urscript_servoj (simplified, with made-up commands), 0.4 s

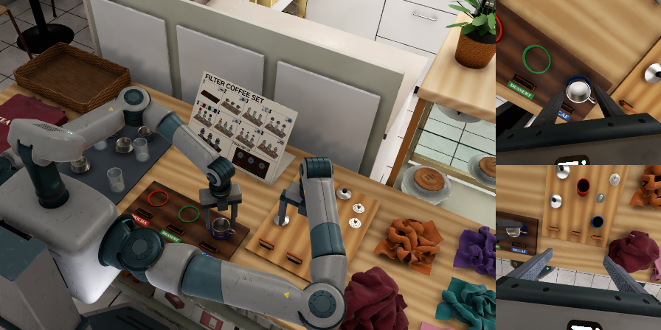R joints 105 85 -87 116 -81 106 -148, 429 -522 236, 0 0 -100, 0 -100 0, 128. L joints 96 -16 -105 88 96 -74 142, 441 -236 66, 0 0 -100, 65 -76 0, 74. Torso joints 649. Base. Camera -382 -718 1381, 61 29 -73, 46 -89 3
right: servoj([1.8273, 1.4894, -1.5135, 2.0292, -1.4103, 1.8414, -2.5789])
right: rq_move(0)
left: servoj([1.6680, -0.2770, -1.8246, 1.5289, 1.6754, -1.2947, 2.4864])
left: rq_move(107)
set_torso([0.649])
set_base([0.000, 0.000, 0.0000])

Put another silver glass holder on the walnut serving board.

right: servoj([1.8274, 1.4884, -1.5135, 2.0294, -1.4102, 1.8417, -2.5778])
left: servoj([1.7606, -0.1279, -1.7476, 1.6335, 1.7456, -1.3600, 2.3578])
set_base([0.000, 0.000, 0.0001])
